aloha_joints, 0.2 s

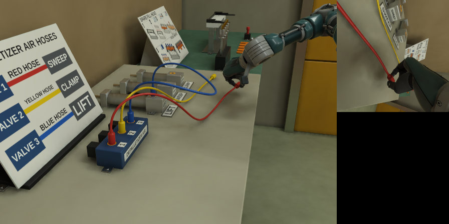R joints 101 87 -117 135 31 -94 55, 385 -421 887, -19 -59 -79, 96 -29 -1, 4, tips 15 34 124, 15 61 125, 7 45 63, -10 42 56, -22 42 51. Torso joints 622. Base. Camera 292 835 1332, 25 -88 -41, -96 -27 -1
[1.769, 1.525, -2.044, 2.350, 0.533, -1.637, 0.958, 0.04, 0.015, 0.034, 0.124, 0.015, 0.061, 0.125, 0.007, 0.045, 0.063, -0.010, 0.042, 0.056, -0.022, 0.042, 0.051, 0.622, 0.000, 0.000, 0.000]

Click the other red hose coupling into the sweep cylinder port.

[1.786, 1.541, -2.017, 2.333, 0.582, -1.588, 0.965, 0.00, 0.016, 0.047, 0.120, 0.017, 0.049, 0.121, 0.007, 0.045, 0.063, -0.011, 0.042, 0.057, -0.021, 0.041, 0.052, 0.622, 0.000, 0.000, 0.000]
